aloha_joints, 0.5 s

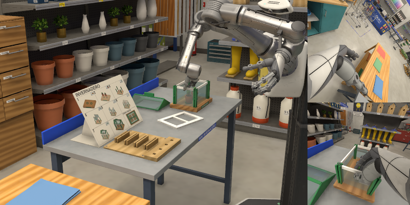R joints 97 57 -124 111 -109 93 19, 508 -397 140, 38 -31 -87, -43 -89 13, 10, tips 16 37 133, 26 64 135, 7 64 134, -11 46 62. L joints 119 36 78 143 -74 -102 -17, 283 545 467, 93 3 -36, 19 -88 43, 104, tips 9 10 133, 25 -112 135, 6 -113 135, -11 -113 131. Torso joints 752. Base. Camera 545 2024 865, 6 -94 -32, -100 -7 -1
[2.080, 0.625, 1.362, 2.490, -1.294, -1.781, -0.294, 1.00, 0.009, 0.010, 0.133, 0.025, -0.112, 0.135, 0.006, -0.113, 0.135, -0.011, -0.113, 0.131, 1.694, 0.992, -2.170, 1.938, -1.898, 1.620, 0.327, 0.10, 0.016, 0.037, 0.133, 0.026, 0.064, 0.135, 0.007, 0.064, 0.134, -0.011, 0.046, 0.062, 0.752, 0.000, 0.000, 0.000]

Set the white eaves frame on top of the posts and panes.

[2.080, 0.627, 1.364, 2.490, -1.293, -1.782, -0.297, 1.00, 0.009, 0.010, 0.133, 0.025, -0.112, 0.135, 0.006, -0.113, 0.135, -0.011, -0.113, 0.131, 1.724, 0.997, -2.181, 1.965, -1.880, 1.626, 0.336, 0.20, 0.015, 0.032, 0.134, 0.026, 0.069, 0.135, 0.007, 0.069, 0.136, -0.011, 0.043, 0.071, 0.752, 0.000, 0.000, 0.000]
